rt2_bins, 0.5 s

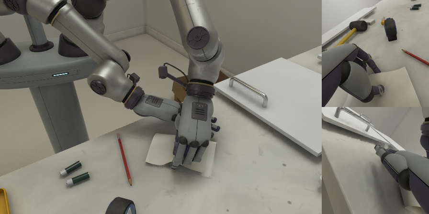R 457 420 713, 10 31 -94, 48 82 32, 34, tips 61 115 82, 33 159 105, 5 170 110, -22 162 105. L 584 388 757, -3 -26 -96, -99 17 -2, 7, tips 16 -30 136, 24 -71 137, 6 -36 98, -11 -31 87. Camera 1000 293 1222, -79 12 -60, 18 98 -4

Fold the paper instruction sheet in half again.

0 128 129 109 128 128 128 174 128 128 128 128 128 128 128 128 128 128 128 128 128 128 128 128 128 128 255 128 126 129 128 129 129 128 131 122 128 129 122
